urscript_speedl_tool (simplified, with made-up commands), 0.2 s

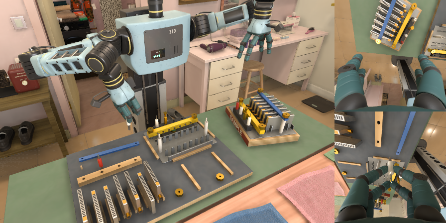R -130 419 609, 23 96 16, -60 0 80, 7, tips 19 -10 130, 19 13 131, -19 6 128, -19 -5 128. L 342 315 874, 0 100 0, -85 0 -53, 112, tips 19 66 131, 19 -66 131, -19 -66 131, -19 66 131. Base. Camera 607, -2 56 83, 100 3 0

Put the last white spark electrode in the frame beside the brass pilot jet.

right: speedl(in_tool([-0.259, 0.045, 0.061, 0.00, 0.00, 0.00]), a=5)
right: rq_move(255)
right: set_thumb([0.000, 0.000, 0.000])
right: set_index([0.000, 0.000, 0.000])
right: set_middle([0.000, 0.000, 0.000])
right: set_ring([0.000, 0.000, 0.000])
left: speedl(in_tool([0.000, 0.000, 0.000, 0.00, 0.00, 0.00]), a=5)
left: rq_move(0)
left: set_thumb([0.000, 0.000, 0.000])
left: set_index([0.000, 0.000, 0.000])
left: set_middle([0.000, 0.000, 0.000])
left: set_ring([0.000, 0.000, 0.000])
set_base([0.000, 0.000, 0.00])
